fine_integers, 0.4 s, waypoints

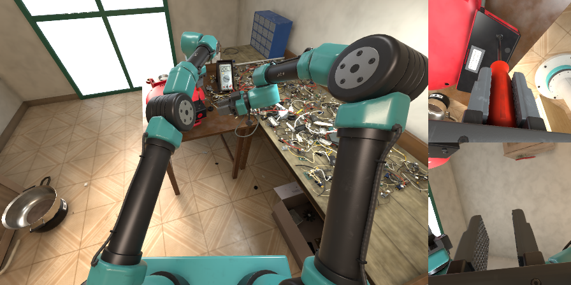R 642 -36 281, 8 92 -38, -100 9 0, 29. L 850 73 278, 13 -3 -99, -76 -65 -8, 21. Camera 48 -1 739, 66 -1 -75, -1 -100 0
64205,-3634,28052,-14103,15465,9427,2950,85042,7328,27756,-28236,13049,-1987,2106

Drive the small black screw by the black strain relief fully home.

64236,-3627,28023,-14102,15470,9429,2950,85319,7324,26147,-28262,13027,-2009,15
